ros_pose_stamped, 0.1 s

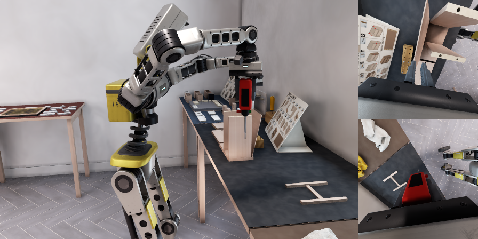R 459 -201 1221, 1 0 -100, -100 8 -1, 42. L 499 402 1092, -1 1 -100, -97 -25 1, 14. Base. Camera 439 -1331 1432, -19 95 -25, 98 18 -3
right_pose: {position: {x: 0.4592, y: -0.2014, z: 1.2209}, orientation: {x: -0.678, y: 0.735, z: -0.002, w: 0.004}}
right_gripper: {position: 0.0418}
left_pose: {position: {x: 0.4985, y: 0.4019, z: 1.0918}, orientation: {x: -0.791, y: 0.612, z: 0.007, w: 0.002}}
left_gripper: {position: 0.0141}
base: {forward: 0.0000, left: 0.0000, turn_left: 0.000}

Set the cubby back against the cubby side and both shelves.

right_pose: {position: {x: 0.4592, y: -0.2010, z: 1.2222}, orientation: {x: -0.678, y: 0.735, z: -0.002, w: 0.004}}
right_gripper: {position: 0.0320}
left_pose: {position: {x: 0.5029, y: 0.3934, z: 1.0888}, orientation: {x: -0.791, y: 0.612, z: 0.014, w: -0.006}}
base: {forward: 0.0001, left: 0.0000, turn_left: 0.000}
